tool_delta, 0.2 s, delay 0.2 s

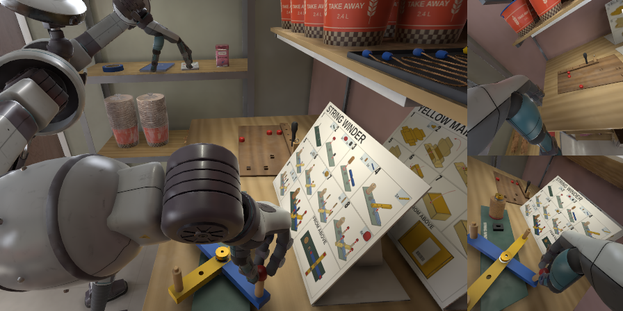R 34 394 333, 0 100 0, 72 0 69, 10, tips 20 42 153, 33 71 154, 8 74 154. L -251 203 1149, 0 100 0, -91 0 -41, 119, tips 21 14 152, 30 -130 154, 6 -130 154. Camera 1406, -1 47 88, 100 2 0

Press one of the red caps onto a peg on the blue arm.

R498500505500500500490t505536485i497481492m500484492 L502499500500500500500
